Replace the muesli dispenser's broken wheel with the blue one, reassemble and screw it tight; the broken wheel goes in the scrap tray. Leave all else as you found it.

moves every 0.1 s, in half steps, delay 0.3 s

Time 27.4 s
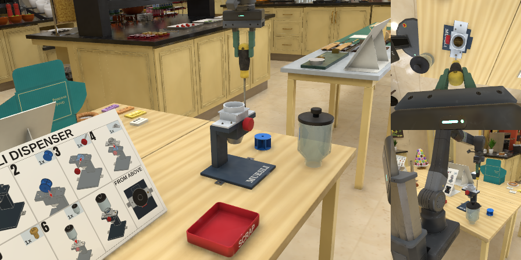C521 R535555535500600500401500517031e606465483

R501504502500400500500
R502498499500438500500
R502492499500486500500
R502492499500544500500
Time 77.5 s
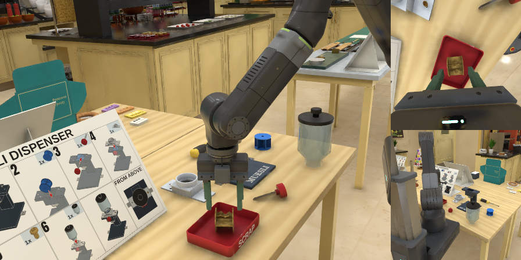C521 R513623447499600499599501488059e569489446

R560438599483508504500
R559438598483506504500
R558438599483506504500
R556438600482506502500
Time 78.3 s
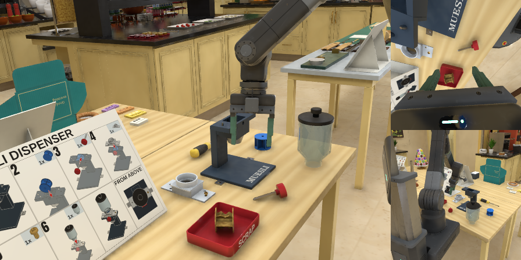C521 R536599487491596474597503478079e595469477

R548466613481504504500
R546482617481502504500
R540496618479502505500
R535516619481502504500
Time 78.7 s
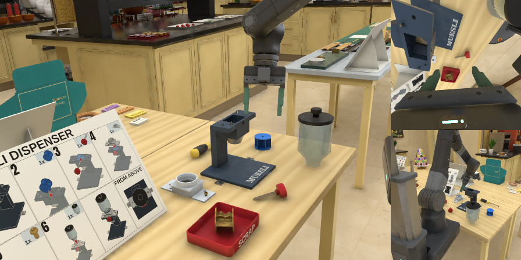C521 R546588511487591461597503474079e602468491

R530536615481502504500
R523554608482502505500
R515570601483502504500
R510582593485502503500
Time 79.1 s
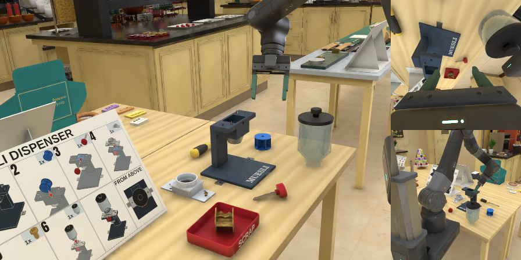C521 R554589537484584448596502472079e600478513

R506590583485502503500
R502588571488502503500
R499580556492502503500
R499558537496502501500
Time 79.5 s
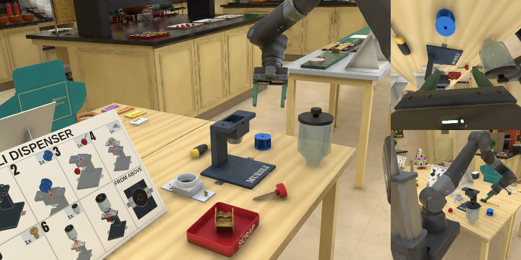C521 R557605559481575437596501471079e595499536

R500536522
R500516507
R500504500501500502500
hold
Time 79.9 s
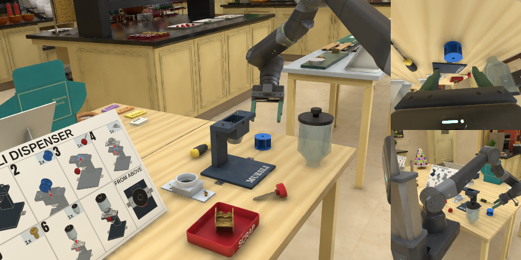C521 R557621570479571433595500470079e593515547

R502496499500500500500
hold
R501498497
hold
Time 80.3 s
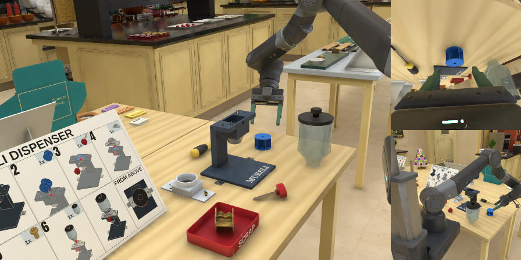C521 R557622571479571433595500470079e593515547

hold
hold
hold
R499498496
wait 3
